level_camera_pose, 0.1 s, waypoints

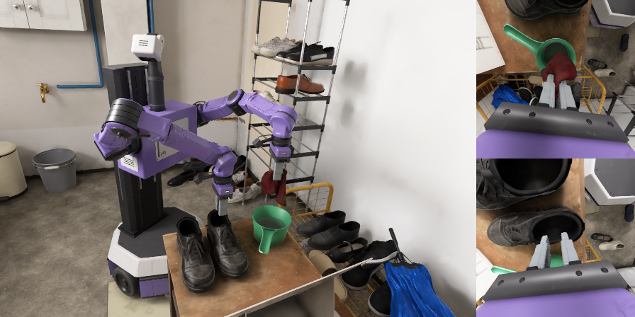R -23 637 884, 0 100 0, -35 0 94, 25. L 169 494 908, 0 100 -1, -14 1 99, 11. Base. Camera 1277, 3 43 90, 100 -6 0
R494659471500600500465500594025 L542623477500600499486501599011 B500500500

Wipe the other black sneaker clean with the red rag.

R494661469499600499465500594025 L542631477501600499486501599006 B500500499
